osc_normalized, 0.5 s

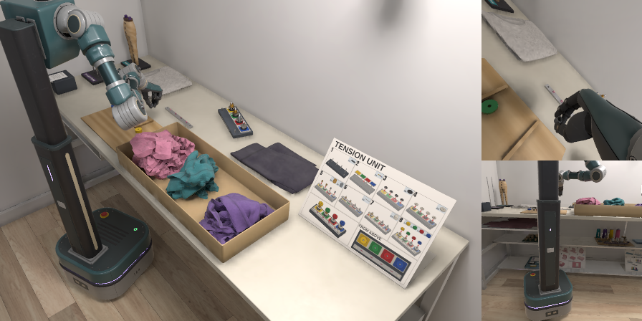R 329 -170 909, -1 0 -100, 99 -10 -1, 3, tips 15 38 124, 24 59 126, 6 52 124, -10 42 56, -22 41 51. Base. Camera -909 -1329 1827, 70 39 -60, 49 -87 0

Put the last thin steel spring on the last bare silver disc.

[0.245, -0.687, 0.003, -0.002, -0.006, -0.241, 1.00, 0.000, 0.000, 0.000, 0.000, 0.000, 0.000, 0.000, 0.000, 0.000, 0.000, 0.000, 0.000, 0.000, 0.000, 0.000, 0.000, 0.000, 0.000]
